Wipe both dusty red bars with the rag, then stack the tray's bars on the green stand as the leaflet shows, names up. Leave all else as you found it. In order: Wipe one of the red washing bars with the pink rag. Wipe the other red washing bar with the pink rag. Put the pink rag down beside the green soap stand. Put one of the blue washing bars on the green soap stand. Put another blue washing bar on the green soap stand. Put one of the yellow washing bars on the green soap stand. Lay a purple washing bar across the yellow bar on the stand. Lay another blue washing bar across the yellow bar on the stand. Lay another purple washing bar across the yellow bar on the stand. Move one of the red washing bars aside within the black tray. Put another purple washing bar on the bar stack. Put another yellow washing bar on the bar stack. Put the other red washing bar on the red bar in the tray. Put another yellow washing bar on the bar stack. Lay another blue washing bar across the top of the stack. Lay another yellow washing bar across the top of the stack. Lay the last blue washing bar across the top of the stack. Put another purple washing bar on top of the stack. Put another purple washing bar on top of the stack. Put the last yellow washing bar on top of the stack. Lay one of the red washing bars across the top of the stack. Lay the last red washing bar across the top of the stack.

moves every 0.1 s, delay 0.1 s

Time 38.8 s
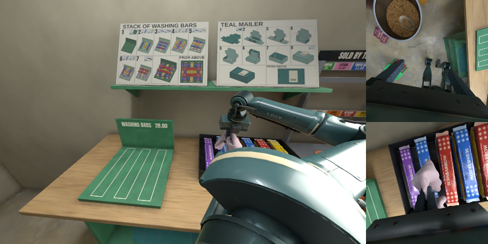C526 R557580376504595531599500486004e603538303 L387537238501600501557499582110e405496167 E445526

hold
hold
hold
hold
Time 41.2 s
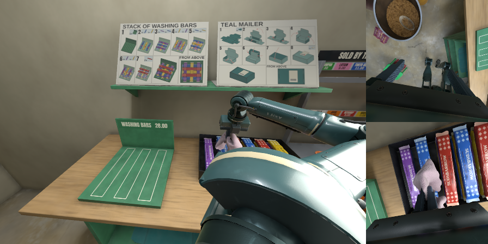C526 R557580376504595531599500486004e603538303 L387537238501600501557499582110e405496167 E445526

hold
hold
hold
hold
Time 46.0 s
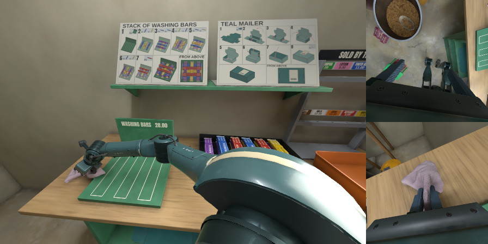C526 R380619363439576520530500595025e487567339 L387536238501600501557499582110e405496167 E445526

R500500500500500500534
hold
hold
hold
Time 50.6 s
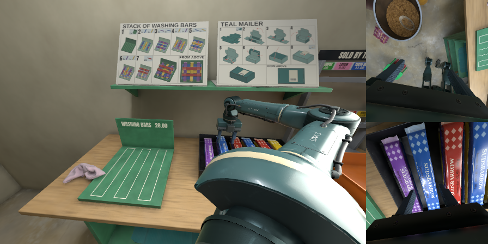C526 R559595388500600500599500488059e594534321 L387537238501600501557499582110e405496167 E445526

R500504500e500500500
Re499501502
hold
hold
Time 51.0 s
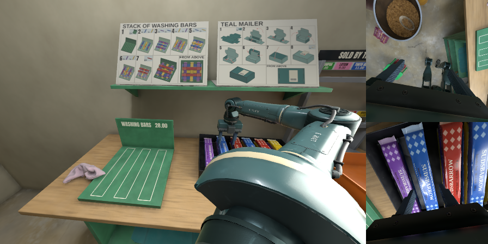C526 R560596388500600500599500488059e594535321 L387537238500600501557499582110e405496167 E445526

hold
R499506499500501500500
R498514498
R498524498
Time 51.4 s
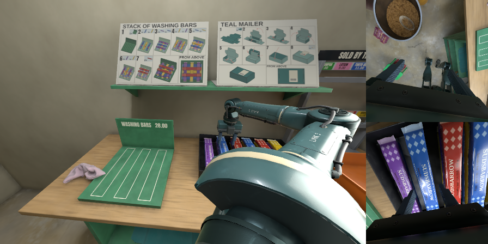C526 R559599388500600500599500487059e594535321 L387537238501600501557499582110e405496167 E445526

R498529499
R499527499
R500521499
R500511500
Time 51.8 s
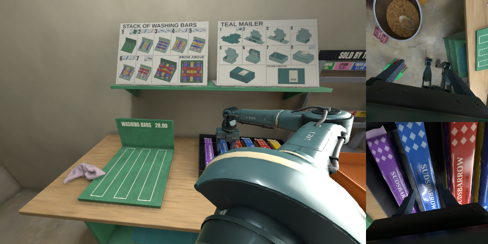C526 R559609387501600500599499487059e593536323 L387537238501600501557499582110e405496167 E445526

hold
R500500500
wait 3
R500500500500500501460
R500500500500500501460
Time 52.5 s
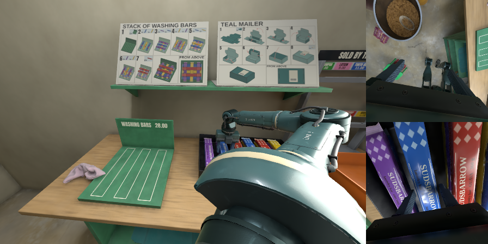C526 R559610387500600500599500487059e593536323 L387537238501600501557499582110e405496167 E445526

R500500500500500500460
R500500500500500499460
R500500500500500500490
R500500500500500500490
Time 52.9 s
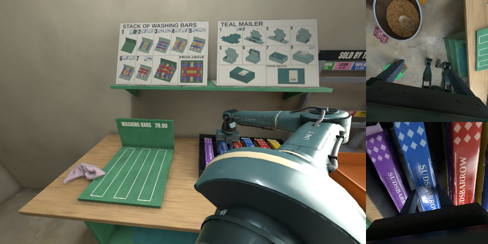C526 R559610387500600500599500487046e593536323 L387537238501600501557499582110e405496167 E445526

R500497500500500500490
R500490500
R498480500
R494471498e502499497
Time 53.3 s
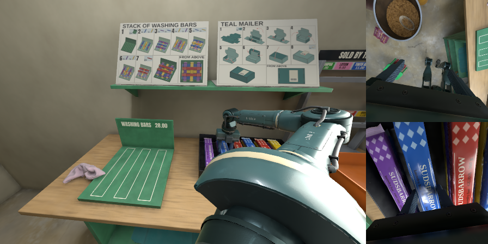C526 R559607387500600500599500487046e593535322 L387537238500600501557499582110e405496167 E445526

R483469493e501502499
R468475487
R455485481
R449494478
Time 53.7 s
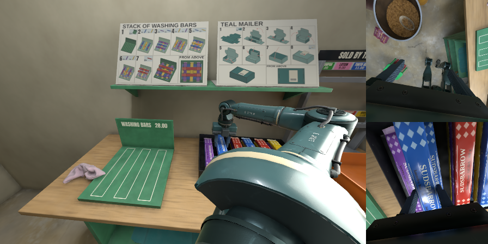C526 R547597382500600500599500486046e593535323 L387537238500600501557499582110e405496167 E445526

R446499478
R446502477499499501500
R446502477
R447501478
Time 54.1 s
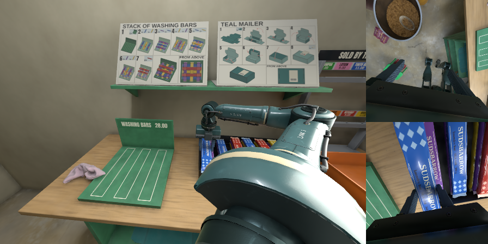C526 R525597373500600500599500487046e587537330 L387537238500600501557499582110e405496167 E445526

R446501480
R445501482
R444501484499499501500
R444500487
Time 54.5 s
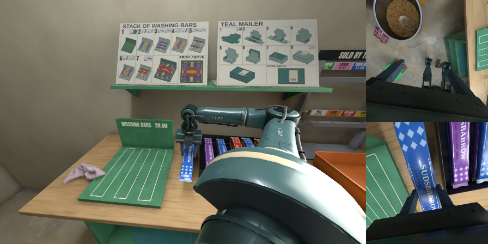C526 R502598366500600500599500488046e574542342 L387537238500600501557499582110e405496167 E445526

R444500491
R443499494500499500500e450515524
R442499497e445511521
R442499500
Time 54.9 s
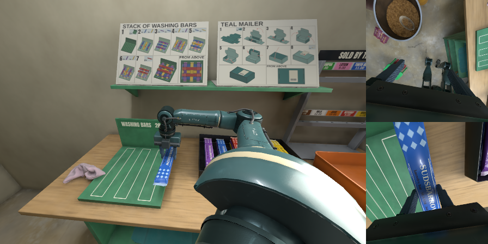C526 R479598363500600499599500489046e553548352 L387537238500600501557499582110e405496167 E445526

R443499503501499501500
R443499505
R442499506
R442499507
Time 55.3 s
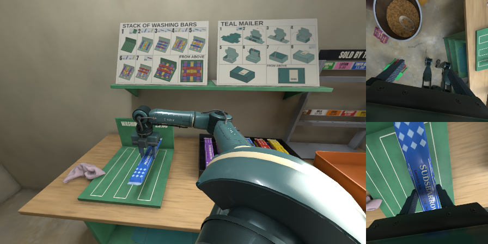C526 R455598365500600500599500489046e529551356 L387536238500600501557499582110e405496167 E445526

R443499508
R443499508
R444502508501499501500
R446507508
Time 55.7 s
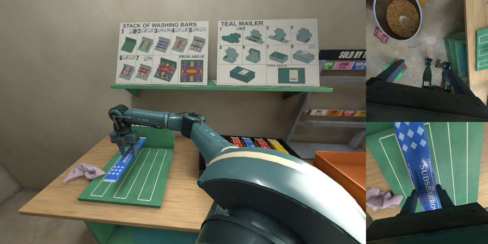C526 R431598367500600499599500490046e504551352 L387536238500600501557499582110e405496167 E445526

R456515507
R469522505
R483525503
R493521502
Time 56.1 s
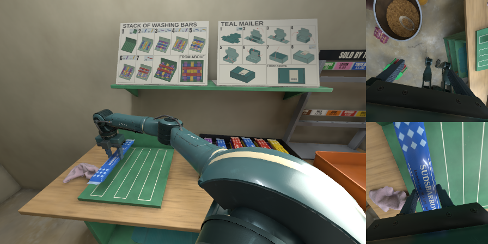C526 R417607369500600499600500490046e488553344 L387536238500600501557499582110e405496167 E445526

R499514502
R501507501
R500503500
R500500500
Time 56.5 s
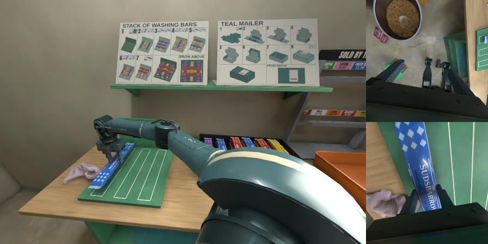C526 R416611369499600500600501490046e487555343 L387536238501600501557499582110e405496167 E445526

hold
hold
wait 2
R501498500
hold
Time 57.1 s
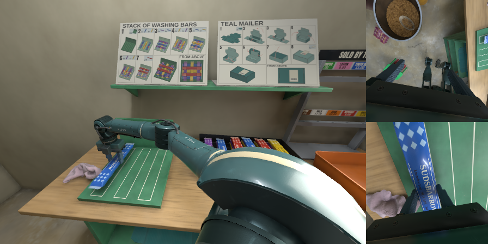C526 R417611369499600500600501490046e488555343 L387536238501600501557499582110e405496167 E445526

hold
hold
R500504498500499500500
R500509497
R500513497500499499500
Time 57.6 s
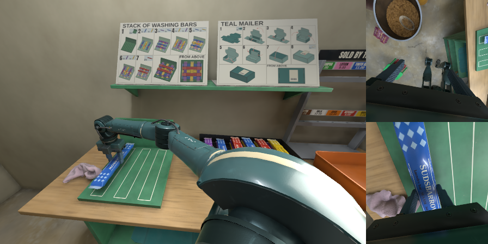C526 R417612369499600500600501491046e488556343 L387536238501600501557499582110e405496167 E445526

R500513499
R500510500
R500506500500500500512
R500503500500500500500
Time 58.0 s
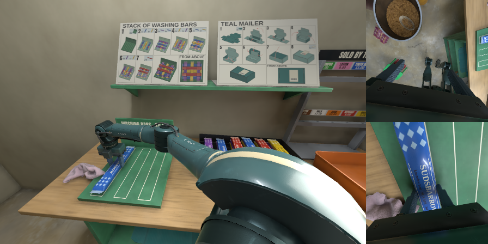C526 R417617369500600500600500491047e487558342 L387536238501600501557499582110e405496167 E445526

hold
R500501500
R500499500
R500494500
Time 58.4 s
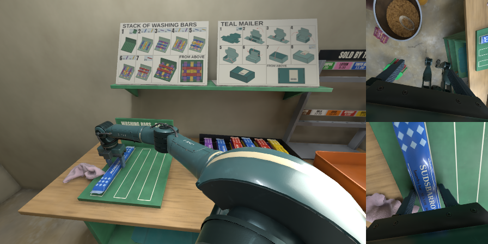C526 R416618369500600500600500491058e487558342 L387536238501600501557499582110e405496167 E445526

R501487500
R505478499
R511472497
R524476493
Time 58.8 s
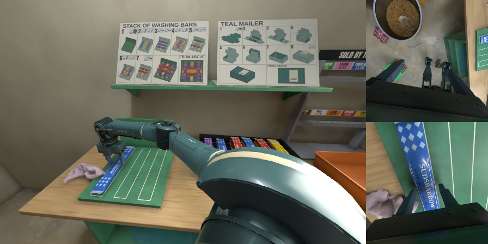C526 R419610368500600500600500491058e490555345 L387536238501600501557499582110e405496167 E445526

R538485491
R549493493
R554496497499501500500
R556497501
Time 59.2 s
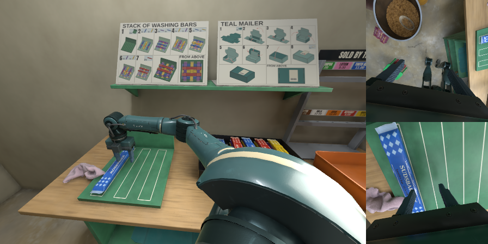C526 R437605366500600501600500491058e511554353 L387536238501600501557499582110e405496167 E445526

R556496505
R555496507
R554496509
R554496510499501499500
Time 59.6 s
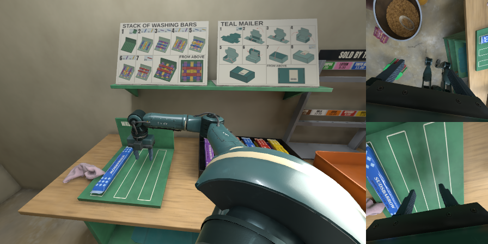C526 R459603368500600501600500491058e534553356 L387536238501600501557499582110e405496167 E445526

R555496510
R555495511
R554494511
R553494511
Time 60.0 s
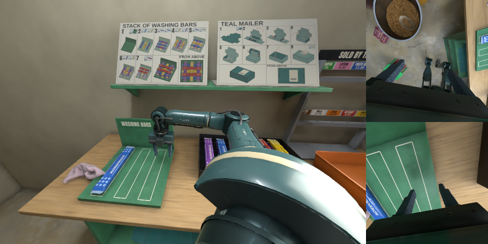C526 R482601373500600500599500490058e555549352 L387536238501600501557499582110e405496167 E445526

R553495511500501500500
R554495511
R554495511
R554495511
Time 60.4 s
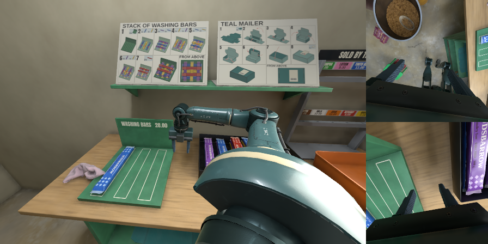C526 R504599377499600500599501489058e572543344 L387536238501600501557499582110e405496167 E445526

R554495510500501499500
R554495511
R554495511e525490476
R554495512e523493476
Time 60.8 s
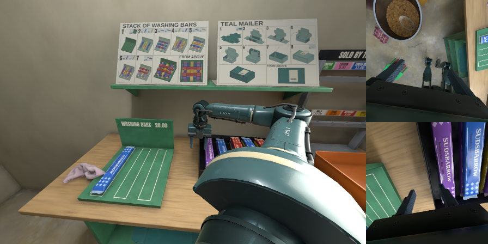C526 R527597382500600500599500488058e585537333 L387536238501600501557499582110e405496167 E445526

R553494511e520494477
R552496511500501499500e516494480
R550497510e514495481
R543500509e510497486
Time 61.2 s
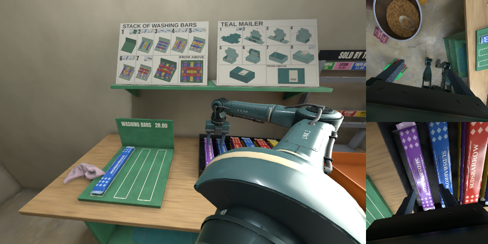C526 R549596386500600500599500487058e592535324 L387537238501600501557499582110e405496167 E445526

R534504507
R521509505
R510511502
R503509501
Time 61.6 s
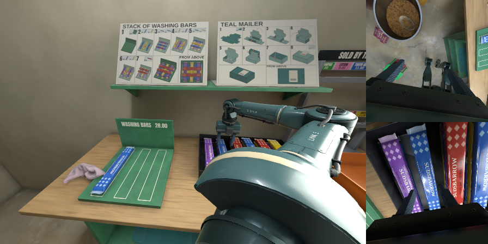C526 R558599388500600499599500487058e593535322 L387537238501600501557499582110e405496167 E445526

R501505500
R500503500
R500503500
hold
